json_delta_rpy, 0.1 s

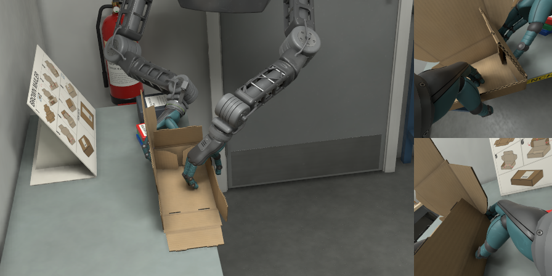R 629 2 880, 69 51 -51, 54 -84 -12, 84, tips 5 0 124, 21 99 125, 4 100 125, -13 94 122. L 673 127 842, -14 5 -99, -61 78 13, 62, tips 15 -8 124, 21 -86 125, 4 -85 124, -13 -85 122. Base. Camera 2157 675 1897, -81 -29 -51, -31 95 -5

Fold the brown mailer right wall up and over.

{"right": {"position": {"x": -1.2, "y": -1.8, "z": 0.3}, "rotation": {"roll": -0.8, "pitch": 0.1, "yaw": -2.3}, "grip": 0.89, "thumb": {"thumb_x": -0.3, "thumb_y": -9.4, "thumb_z": -1.1}, "index": {"index_x": 0.1, "index_y": 4.7, "index_z": 0.2}, "middle": {"middle_x": -1.0, "middle_y": 2.8, "middle_z": 0.1}, "ring": {"ring_x": 0.0, "ring_y": 2.6, "ring_z": 0.1}}, "left": {"grip": 0.73}}
